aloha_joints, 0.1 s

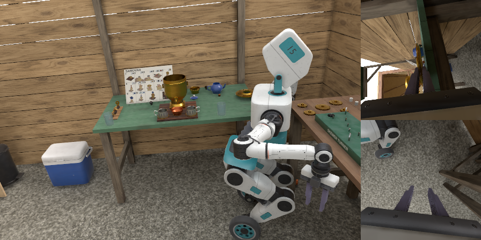R joints 73 114 -67 111 -81 95 -62, 244 -558 738, 0 0 -100, 87 -49 0, 46. L joints -43 129 -48 111 -72 85 81, -81 597 763, -99 14 0, 0 0 -100, 11. Torso joints 105. Base. Camera 62 -1529 1619, -33 83 -45, 94 32 -10
[-0.748, 2.255, -0.846, 1.930, -1.261, 1.484, 1.408, 0.08, 1.279, 1.995, -1.168, 1.944, -1.413, 1.655, -1.082, 0.36, 0.105, 0.000, 0.000, 0.000]

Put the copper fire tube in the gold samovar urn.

[-0.781, 2.221, -0.814, 1.912, -1.270, 1.498, 1.432, 0.00, 1.278, 1.995, -1.169, 1.943, -1.413, 1.654, -1.082, 0.36, 0.105, 0.000, 0.000, 0.000]
